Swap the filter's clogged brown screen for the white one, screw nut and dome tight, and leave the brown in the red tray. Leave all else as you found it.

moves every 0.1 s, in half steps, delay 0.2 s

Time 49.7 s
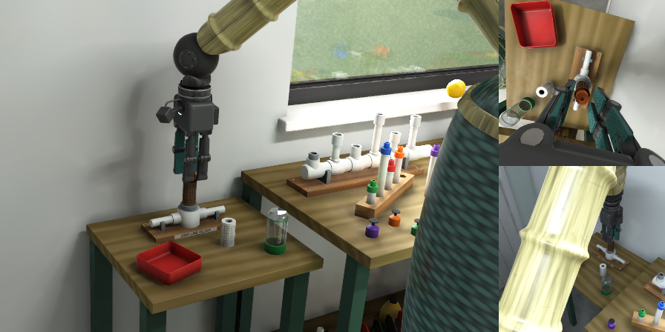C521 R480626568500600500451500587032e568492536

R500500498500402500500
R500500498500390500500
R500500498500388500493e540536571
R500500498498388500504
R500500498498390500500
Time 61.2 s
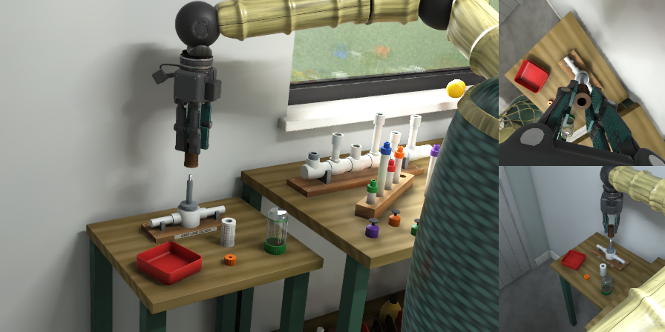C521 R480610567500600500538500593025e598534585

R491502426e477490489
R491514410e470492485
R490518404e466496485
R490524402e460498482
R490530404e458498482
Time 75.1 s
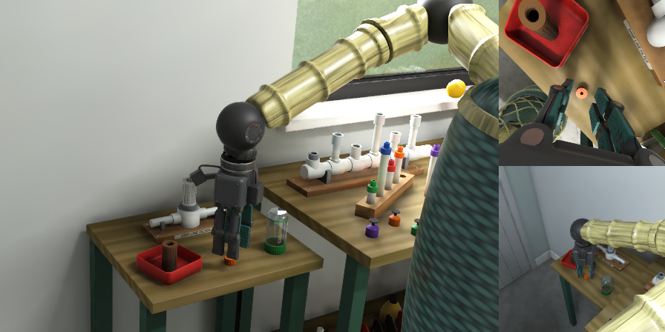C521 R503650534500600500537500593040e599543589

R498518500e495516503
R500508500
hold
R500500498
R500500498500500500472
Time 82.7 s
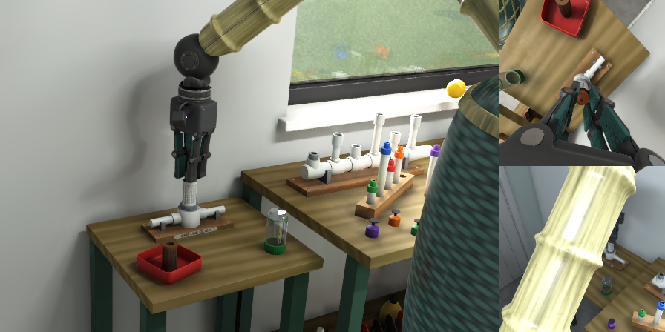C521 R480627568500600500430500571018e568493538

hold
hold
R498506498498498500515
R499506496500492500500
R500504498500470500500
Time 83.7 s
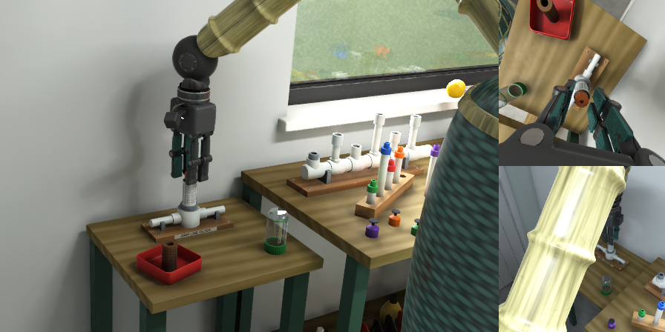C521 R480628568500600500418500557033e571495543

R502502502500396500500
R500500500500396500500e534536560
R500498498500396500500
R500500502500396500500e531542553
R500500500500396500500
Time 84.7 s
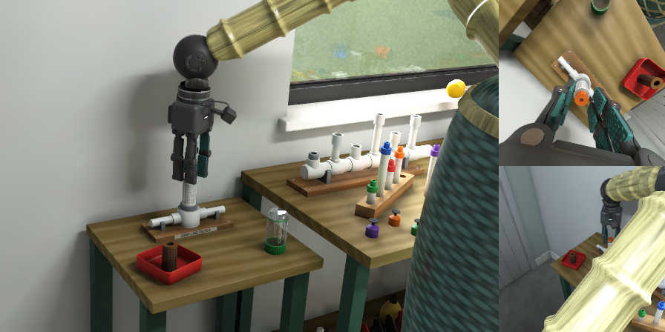C521 R480627568500600500477500403033e587515571

R500500500502394500500
R500500498502394500500e514540528
R500500498500396500500
R500500500500396500500e513538524
R500500502500396500500
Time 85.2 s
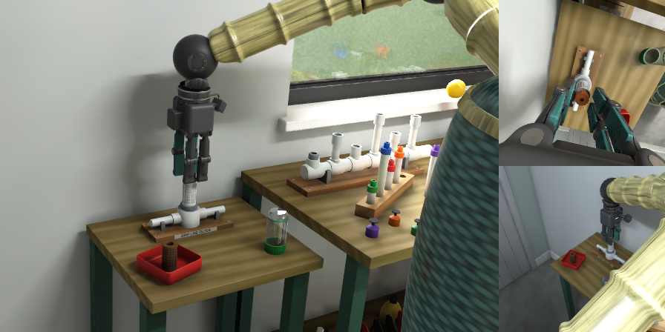C521 R480627568500600500567500426033e591525579

R500500500500396500500e509534520
R500500498500396500500
R500500498502394500500e510534518
R500500500502394500500
R500500500500398500500e506528513
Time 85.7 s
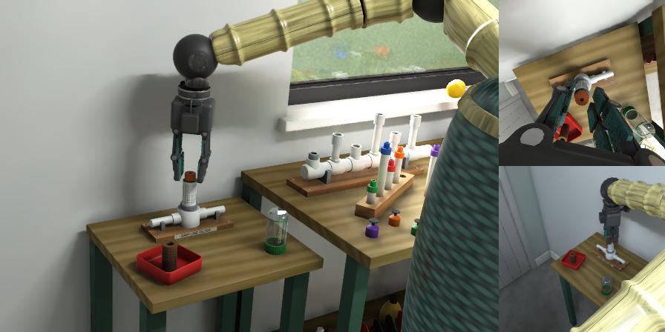C521 R480627568500600500599500514033e594534584

R500500500500414500500
R500498500500432500479e505520509
R500500500500458500500
R500500500500486500500
R500500500500522500500
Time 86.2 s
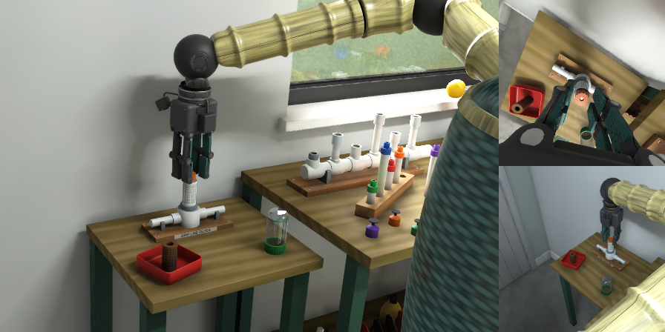C521 R480627568500600500560500580027e595540587

R500500500500554500500e497488495
R500500500500580500493
R500500500500598500504e494472487
R500500500500604500500e494474487
R500500500500604500500
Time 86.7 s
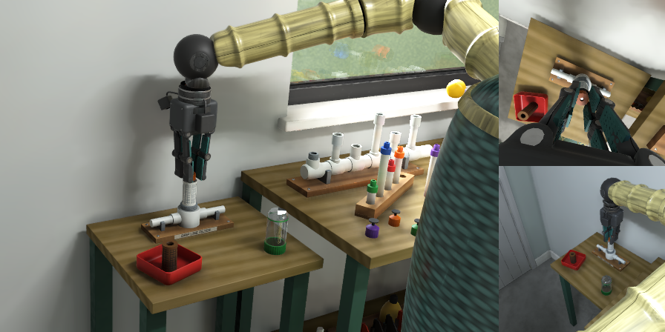C521 R480627568500600500587500549018e594535585

R500500500500606500500e490468482
R500500500500610500500
R500500500500610500500e491466480
R500500498500610500500
R500500498500610500500e489464478
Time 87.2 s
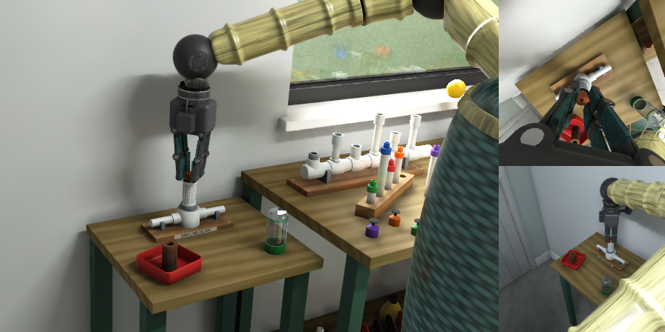C521 R480627568500600500589500453018e592527580

R500500498500610500500
R500500498500610500500
R500500498500610500500e486462470
R500500498500610500500
R500500498498610502500
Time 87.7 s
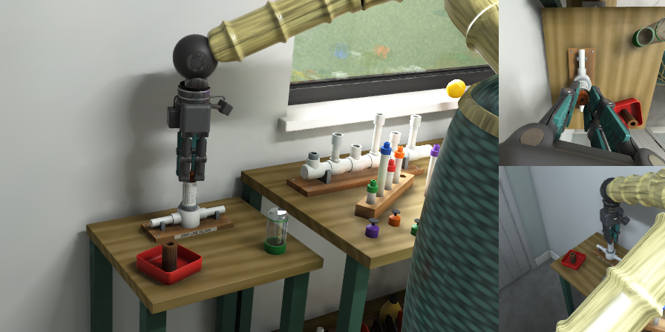C521 R480627568500600500507500400018e588516573

R500500498500610500500e480458461
R500500498500610500500
R498500498500608500500
R498500498500608500500e471460449
R498500498500610500500
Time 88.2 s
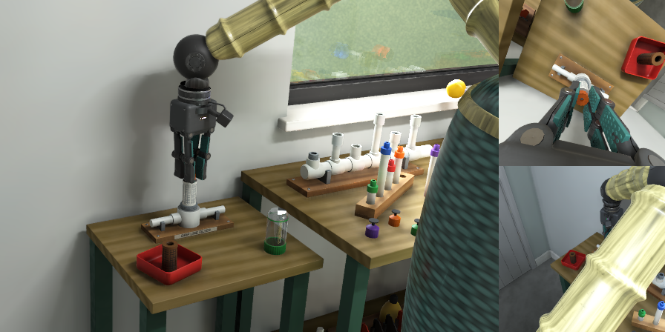C521 R480627568500600500418500442018e581505561

R498500498498610500500
R499500496500610500500e464466440
R499500496500610500500
R499500496500610500500
R499500496500610500500e458476431
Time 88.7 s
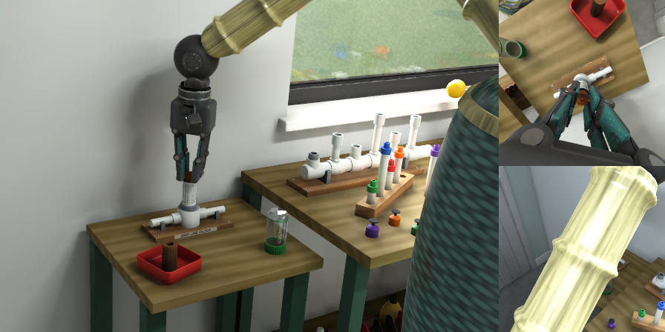C521 R480627568500600500408500539018e573496546

R499500496500608500500
R499500496498608500500
R499500496498596500500e462492440
R499500496500576500500
R499500496500546500500
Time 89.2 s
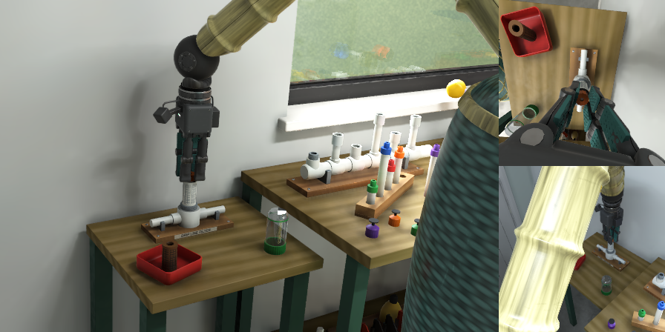C521 R480627568499600500484500599018e562491528

hold
hold
R499500496500496500515
R499500496500488500500
R499500496500468500500
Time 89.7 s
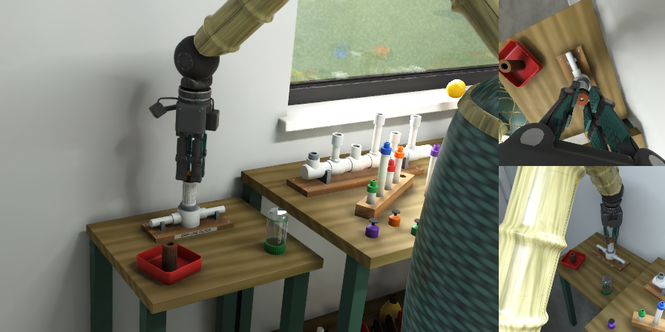C521 R480627568499600500512500599018e559490523

R500500500500444498500e524506542
R500500502500420498500
R500500502500402500500
R500500498500394500500e542518571
R500500498500394500500
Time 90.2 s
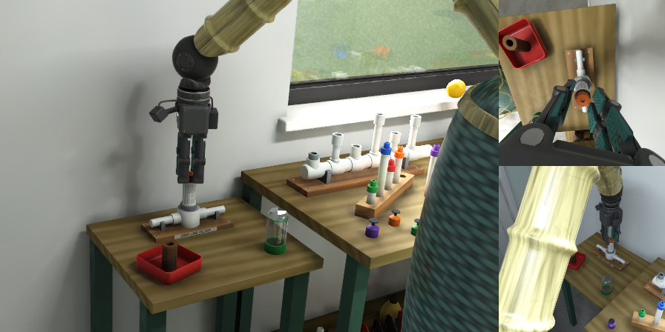C521 R479627568500600500465500594033e565492534

R500500502500394500500
R500500500500394500500e540530569
R500498500500396500500
R502500500500396500500
R500500500500394500500e534538560
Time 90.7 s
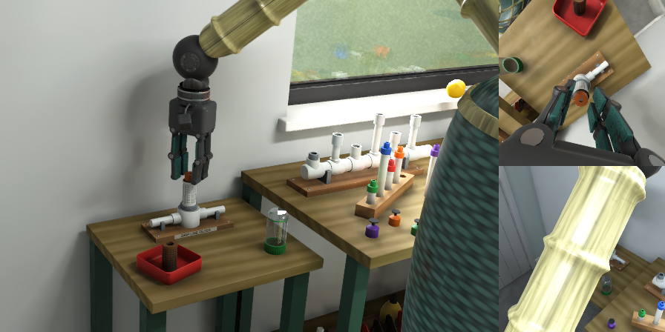C521 R480627568500600500402500522033e576499552

R500500498500394500500
R500502502500394500500e529544553
R500500500500394500500
R500500500500394500500e524544544
R500500498500394500500
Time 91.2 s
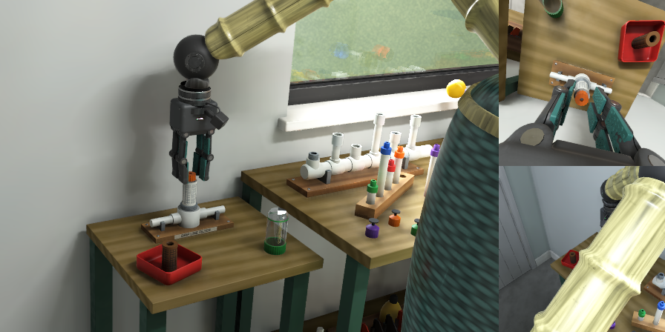C521 R480627568500600500428500431033e584509566

R500502498500394500500e518544539
R500500498500394500500
R500500500502394500500e517542533
R500500500502394500500
R500500500500394500500e514540526
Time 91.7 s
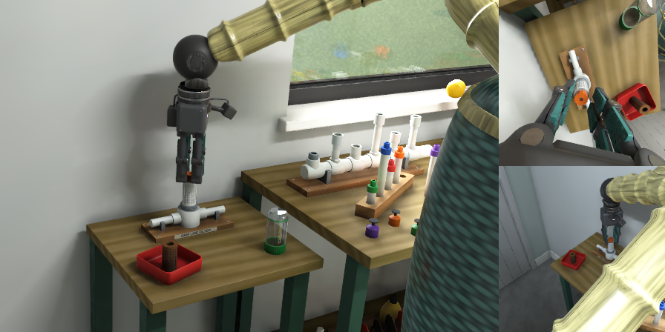C521 R480627568500600499508499400033e589518574

R500498500500394500500
R500502500500394500500e511538524
R500500500500394500500
R500502500502394500500e509536520
R500500498502394500500
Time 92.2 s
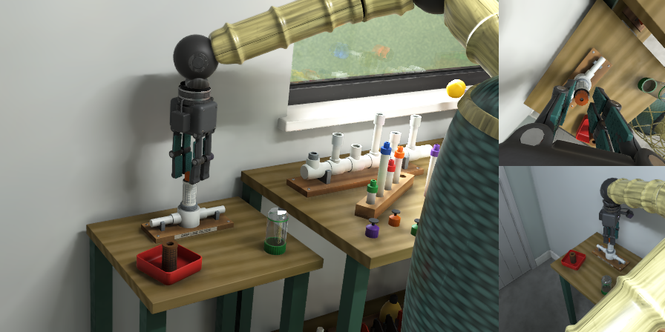C521 R480627568500600500592500461033e593530582

R500500500500394500500e508536517
R498498500500398500500
R500502500500412500500e504524511
R500500498500430500479
R502500498500458500500
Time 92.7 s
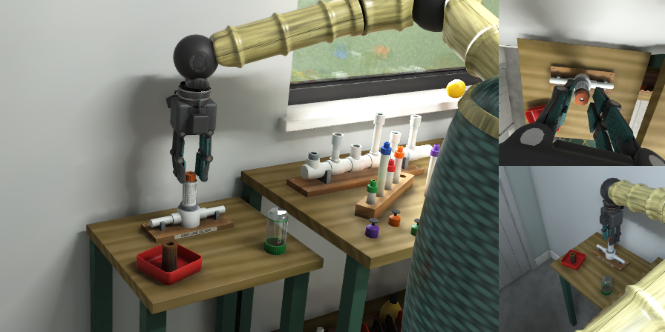C521 R480627568500600500585500553033e595538586

R500498500500486500500e501510504
R500498500500522500500
R500498500500554500500
R500498500500580500492e494476489
R500498500500598500500
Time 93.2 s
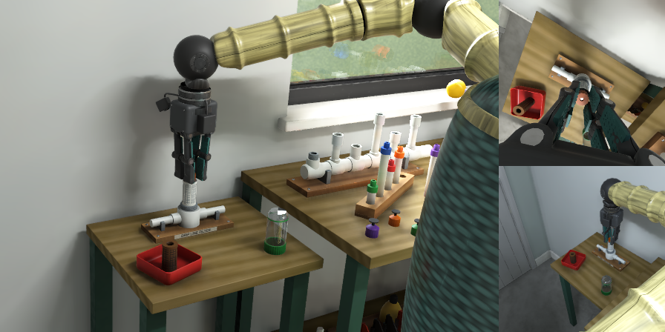C521 R480627568500600500577500564019e595538586

R500498500500604500500e492472487
R500498500500604500500
R500498500500606500500e490468482
R500498500500610500500
R500498500500610500500e489464478
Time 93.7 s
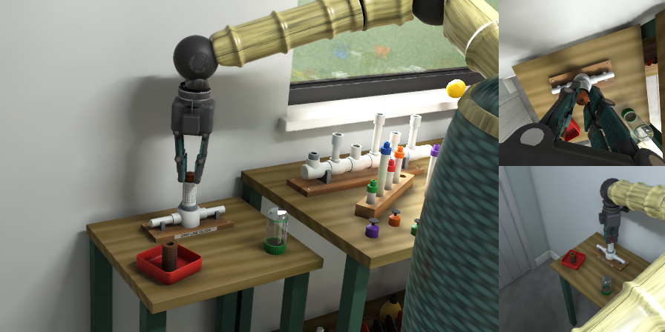C521 R480627568500600500598500479019e593530582

R500498500500610500500
R500498500500610500500e485464476
R500498500500610498500
R500498498498610500500e484462471
R500498498498610500500
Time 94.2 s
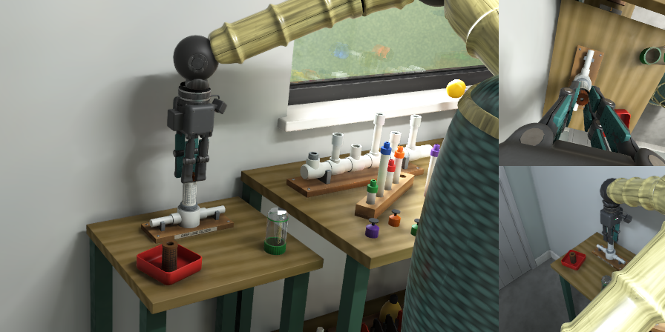C521 R480628568500600500533500406019e589520576

R500498498498610500500e481460465
R500498498498610500500
R500498498498610500500e476460458
R500500498498610500500
R501500496498610500500e472460453
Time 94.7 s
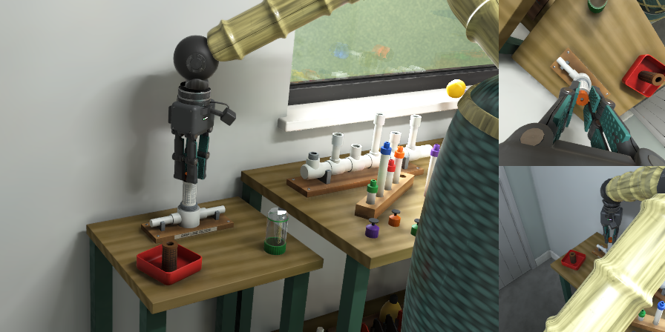C521 R480628568500600500437500422019e584509565

R501500496498610500500
R501500496498610500500e467464447
R499500496500610500500
R499500496500610500500e464468440
R499500496498610500500
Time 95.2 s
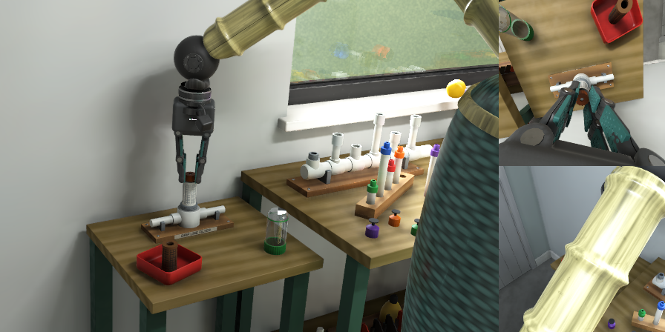C521 R480628568499600500401499513019e576499551

R499500496498608500500
R499500496500608498500e456476429
R499500496500610498500
R499500496498608500500
R499500496498594500500e462492440
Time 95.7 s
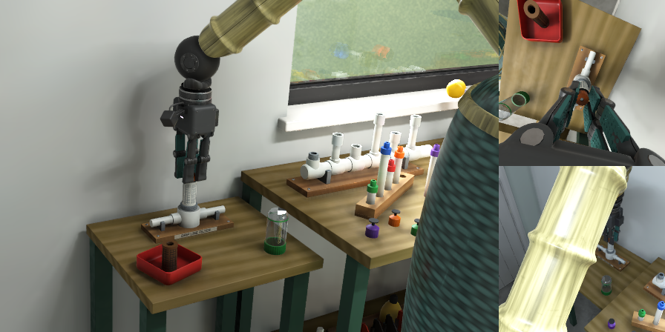C521 R480628568499600500450500587019e568493538

R499500496500576500500
R499500496500546500500
R497500495500518500500
hold
hold
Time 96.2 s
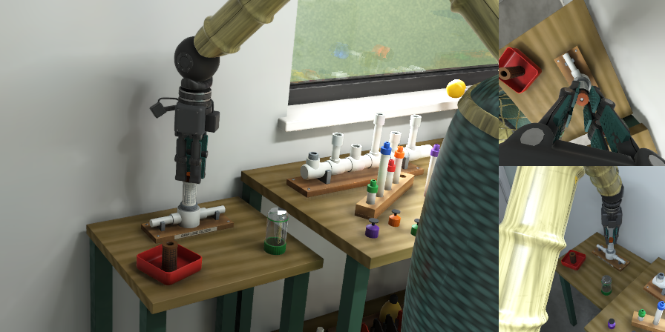C521 R480628568499600500526500597019e558490522

R499500496500496500515
R499500496500488500500e506502513
R498500498500466500500
R500500500500442500500
R500500500500418500500e534508558
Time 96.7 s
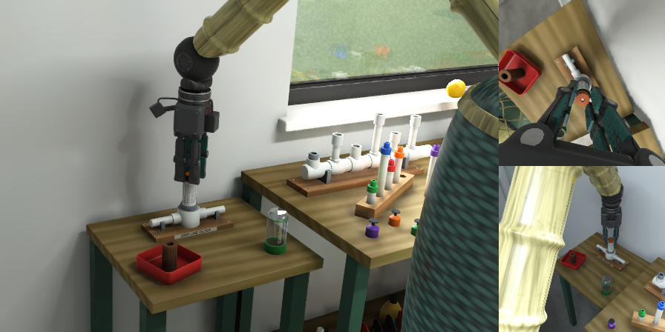C521 R480628568500600501523500597034e559490523

R500498498500400500500
R500500502500394500500e542518571
R500500500500392500500
R500500500500392500500e540526571
R500500500500392500500
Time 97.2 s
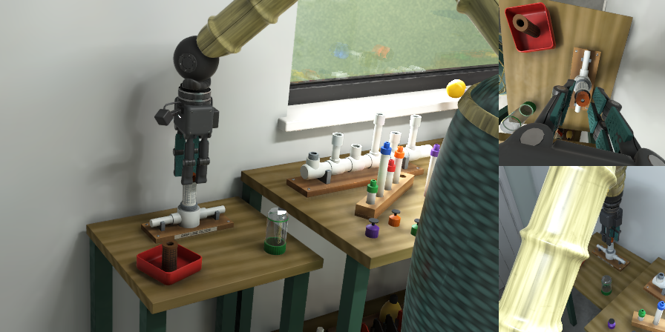C521 R480628568499600500441500581034e570494541

R500500502500392500500e539534566
R500500500500392500500
R500498500500392500500e536540560
R500500498502392500500
R500502498502392500500e529542553
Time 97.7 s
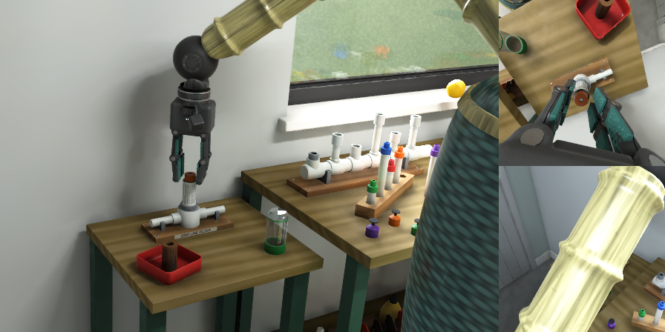C521 R480628568500600499400500493034e580503558

R500500500500392500500
R500500502500392500500e526544546
R500500500500392500500
R500500498500392500500e521544537
R500500500500392500500
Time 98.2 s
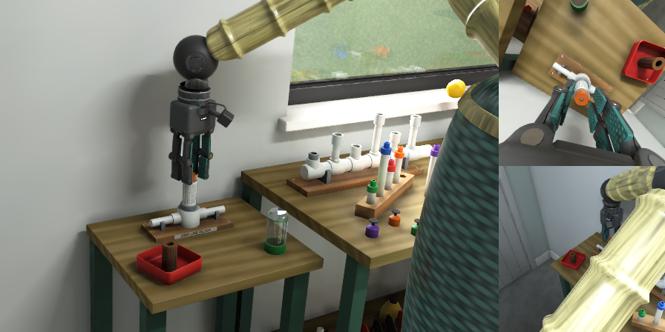C521 R480628568500600500453500412034e586514570

R500500500500392500500e517542533
R500500498502392500500e516540531
R500502498502392500500
R500500500500392500500e513538524
R500500500500392500500
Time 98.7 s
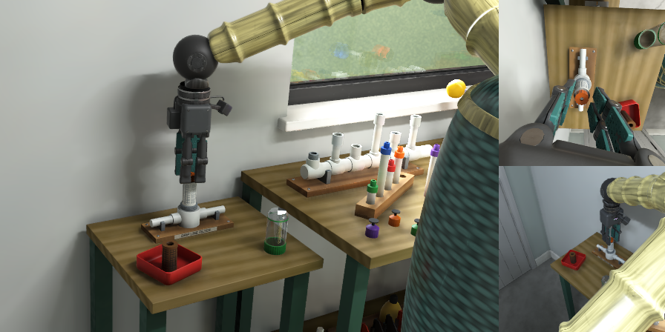C521 R480628568500600500540500409034e590523577

R500500500500392500500e511538522
R500500498502392500500
R500500500502392500500e510534518
R500500500500392500500
R500500500500394500500e506532515
